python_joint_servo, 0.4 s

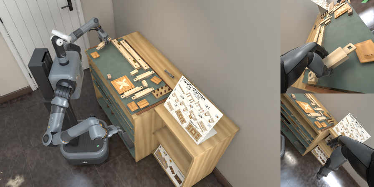R joints -21 56 46 125 97 -94 -34, 373 -449 1005, 1 -1 -100, 70 72 0, 96, tips 17 -13 122, 29 106 123, 6 107 125, -18 107 121. L joints -39 55 57 94 101 -92 -66, 239 653 918, 0 1 -100, -82 57 0, 36, tips 16 -19 123, 26 -72 125, 6 -72 124, -14 -43 57. Torso joints 627. Base. Camera 534 -1190 2294, 2 65 -76, 100 -4 0
right.servo_j([-0.367, 0.974, 0.809, 2.178, 1.693, -1.646, -0.589])
right.gripper.move(0.096)
right.move_thumb(0.017, -0.013, 0.122)
right.move_index(0.029, 0.106, 0.123)
right.move_middle(0.006, 0.107, 0.125)
right.move_ring(-0.018, 0.107, 0.121)
left.servo_j([-0.686, 0.955, 0.998, 1.637, 1.759, -1.598, -1.151])
left.gripper.move(0.036)
left.move_thumb(0.016, -0.019, 0.123)
left.move_index(0.026, -0.072, 0.125)
left.move_middle(0.006, -0.072, 0.124)
left.move_ring(-0.014, -0.043, 0.057)
torso.move(0.627)
base.move(0.000, 0.000, 0.000)

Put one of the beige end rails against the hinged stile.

right.servo_j([-0.368, 0.973, 0.810, 2.177, 1.693, -1.646, -0.591])
right.move_index(0.029, 0.106, 0.124)
left.servo_j([-0.627, 1.073, 0.933, 1.441, 1.822, -1.755, -1.459])
left.gripper.move(0.022)
left.move_thumb(0.019, -0.045, 0.117)
left.move_index(0.025, -0.060, 0.122)
left.move_middle(0.006, -0.057, 0.119)
left.move_ring(-0.013, -0.043, 0.057)
